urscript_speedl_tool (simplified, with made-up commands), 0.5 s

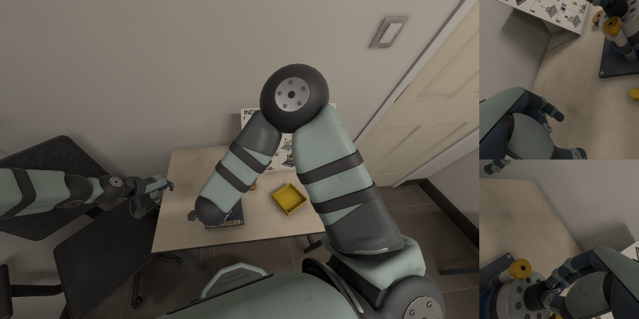R -65 522 257, 2 100 5, -19 -4 98, 5, tips 13 31 103, 19 48 105, 5 49 105, -8 34 54. L -270 536 271, 0 100 0, -52 -1 -85, 26, tips 13 -13 104, 13 -66 105, 5 -36 62, -8 -34 55. Base. Head -16 51. Camera 647, 0 78 63, 100 0 0

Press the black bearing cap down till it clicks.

right: speedl(in_tool([0.001, -0.003, 0.011, 0.00, 0.00, 0.00]), a=5)
right: rq_move(221)
right: set_thumb([0.000, 0.000, 0.000])
right: set_index([0.000, 0.000, 0.000])
right: set_middle([0.000, 0.000, 0.000])
right: set_ring([0.000, 0.000, 0.000])
left: speedl(in_tool([0.000, 0.000, 0.000, 0.00, 0.00, 0.00]), a=5)
left: rq_move(174)
left: set_thumb([0.000, 0.000, 0.000])
left: set_index([0.000, 0.000, 0.000])
left: set_middle([0.000, 0.000, 0.000])
left: set_ring([0.000, 0.000, 0.000])
set_base([0.000, 0.000, 0.000])
set_head([0.00, 0.00])
